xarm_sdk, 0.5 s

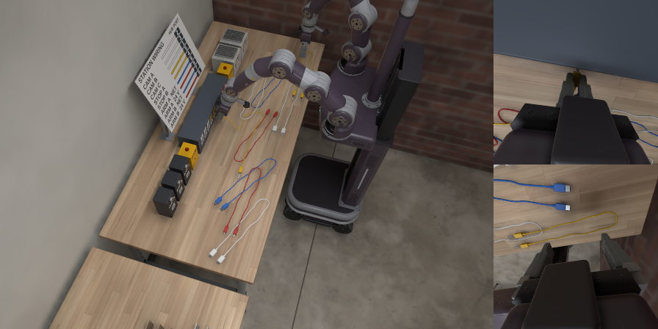R 296 -286 136, 0 0 -100, 0 -100 0, 94. L 588 182 60, 31 0 -95, 0 -100 0, 13. Base. Camera 129 1292 1551, 15 -50 -85, -96 -29 0
right.set_servo_cartesian([296.4, -286.5, 136.1, -179.9, -0.1, 0.0])
right.set_gripper_position(850)
left.set_servo_cartesian([587.9, 182.1, 60.2, -180.0, -18.1, -0.2])
left.set_gripper_position(115)
base.move(0.0, 0.0, 0.0)

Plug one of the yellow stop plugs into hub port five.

right.set_servo_cartesian([298.2, -286.1, 135.6, -180.0, 0.1, 0.0])
left.set_servo_cartesian([607.9, 182.7, 57.9, -180.1, -19.3, -0.1])
left.set_gripper_position(0)
base.move(0.2, 0.0, 0.0)
